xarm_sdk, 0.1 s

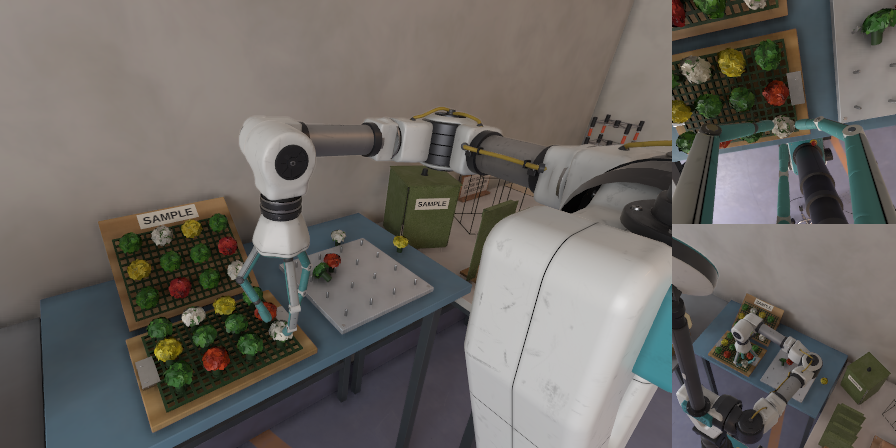R 413 81 893, 0 1 -100, -64 -76 -1, 38, tips 0 -24 197, 22 14 198, -23 13 198. Base. Camera -32 310 1345, 71 -53 -47, -57 -82 6
arm.set_servo_cartesian([412.7, 81.3, 893.5, -179.7, 0.1, -40.2])
arm.set_gripper_position(185)
arm.move_thumb(0.0, -23.9, 196.9)
arm.move_index(22.0, 13.7, 197.8)
arm.move_middle(-23.1, 12.7, 198.4)
base.move(0.0, 0.0, 0.0)

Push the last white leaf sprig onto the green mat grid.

arm.set_servo_cartesian([412.8, 81.3, 936.6, -179.3, -0.1, -40.2])
arm.set_gripper_position(236)
arm.move_thumb(0.0, -30.9, 198.9)
arm.move_index(27.0, 15.7, 198.8)
arm.move_middle(-27.1, 15.8, 199.4)
base.move(-0.1, -0.1, 0.0)
